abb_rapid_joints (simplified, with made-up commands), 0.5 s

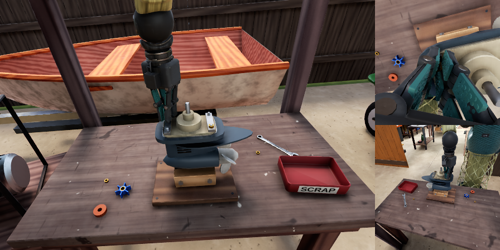R joints 135 8 15 108 -31 -33 49, 714 -156 256, 0 0 -100, -30 -95 0, 7. Torso joints 703. Base. Camera 236 -331 553, 80 20 -56, 20 -98 -7
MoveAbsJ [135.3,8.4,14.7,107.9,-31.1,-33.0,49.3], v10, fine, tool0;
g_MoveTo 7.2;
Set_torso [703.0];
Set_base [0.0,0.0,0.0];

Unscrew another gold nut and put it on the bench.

MoveAbsJ [131.3,19.5,25.1,107.9,-51.7,-41.4,1.3], v100, fine, tool0;
g_MoveTo 0.0;
Set_base [-0.1,0.0,0.0];
